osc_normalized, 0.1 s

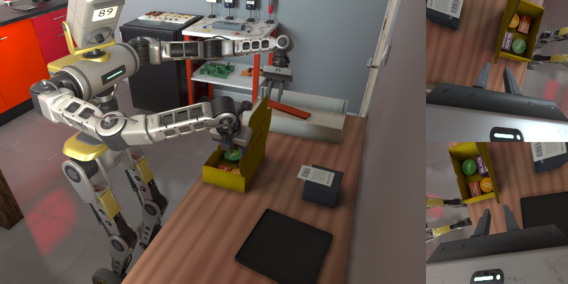R 596 -40 240, -1 45 -89, 100 1 -1, 29. L 579 341 238, 2 -45 -89, -100 -8 2, 30. Base. Camera 924 -795 841, -39 72 -57, 89 46 -2

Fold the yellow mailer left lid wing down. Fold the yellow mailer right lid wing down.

[0.002, 0.004, 0.000, -0.006, 0.000, 0.006, 0.48, 0.000, 0.000, 0.000, 0.000, 0.000, 0.000, 0.45, 0.000, 0.000, 0.000]
